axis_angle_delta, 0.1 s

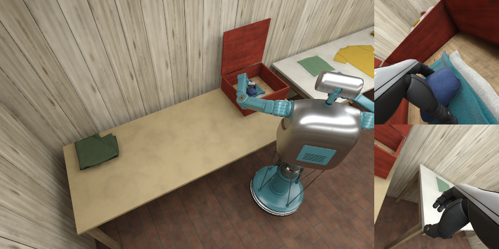R 427 -180 1031, 16 3 -99, 98 13 17, 44, tips 15 17 124, 21 76 125, 4 77 125. L 567 402 867, 1 -1 -100, -71 71 -1, 96, tips 15 12 123, 21 -106 124, 4 -106 125. Base. Camera -1002 542 2299, 59 17 -78, 23 -97 -4

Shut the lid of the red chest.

right gripper: 4.4; thumb: 0.0 0.0 0.0; index: 0.0 0.0 0.0; middle: 0.0 0.1 -0.1
left position: 0.5 -0.5 0.5; thumb: 0.0 0.0 0.0; index: 0.0 0.0 0.0; middle: 0.0 0.0 0.0
base: 0.0 0.0 0.0
